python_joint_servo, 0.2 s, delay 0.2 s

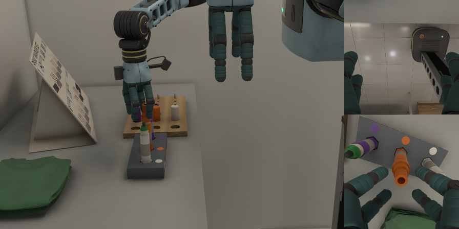R joints 81 21 -95 86 -98 81 136, 480 -44 143, -1 1 -100, -34 94 1, 34, tips 19 -25 131, 19 25 131, -19 23 131, -19 -23 131. L joints 114 97 -82 132 -70 115 -51, 292 361 377, 0 0 -100, 0 -100 0, 112, tips 19 66 131, 19 -66 131, -19 -66 131, -19 66 131. Torso joints 790. Base. Camera 362 1048 560, 3 -93 -37, -100 -2 -4
right.servo_j([1.408, 0.373, -1.650, 1.505, -1.703, 1.417, 2.371])
right.gripper.move(0.034)
right.move_thumb(0.019, -0.025, 0.131)
right.move_index(0.019, 0.025, 0.131)
right.move_middle(-0.019, 0.023, 0.131)
right.move_ring(-0.019, -0.023, 0.131)
left.servo_j([1.998, 1.692, -1.438, 2.304, -1.214, 2.011, -0.882])
left.gripper.move(0.112)
left.move_thumb(0.019, 0.066, 0.131)
left.move_index(0.019, -0.066, 0.131)
left.move_middle(-0.019, -0.066, 0.131)
left.move_ring(-0.019, 0.066, 0.131)
torso.move(0.790)
base.move(0.000, 0.000, 0.000)

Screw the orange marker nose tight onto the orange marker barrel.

right.servo_j([1.429, 0.361, -1.664, 1.533, -1.688, 1.415, 1.736])
right.gripper.move(0.033)
right.move_middle(-0.019, 0.024, 0.131)
right.move_ring(-0.019, -0.024, 0.131)
